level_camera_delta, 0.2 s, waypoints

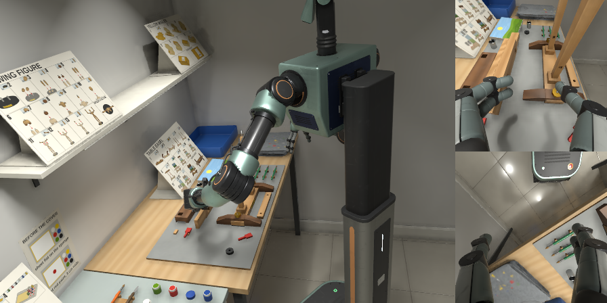R 245 830 1732, 0 100 0, -78 0 -62, 126, tips 0 -75 146, 12 74 147, -12 74 147. L -178 836 1331, 22 56 80, 96 2 -28, 67, tips 0 49 146, 12 -34 136, -12 -36 138. Base. Camera 992, -6 42 90, 99 15 0

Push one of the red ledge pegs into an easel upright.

R500500500 L479512498483500506485t500491493i500506495m500507492 B500500500
